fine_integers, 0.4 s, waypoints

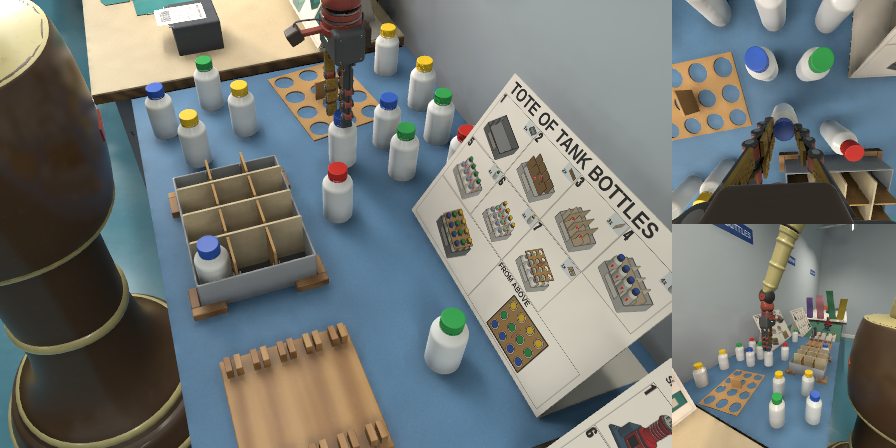R 617 -60 135, 1 -1 -100, -1 -100 1, 32. Base. Camera 322 -855 777, 22 63 -75, 94 -34 0
61689,-5962,13536,31362,-232,127,3155,0,0,0

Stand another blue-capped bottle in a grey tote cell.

57997,-7833,20836,31369,-235,100,2380,17,14,1
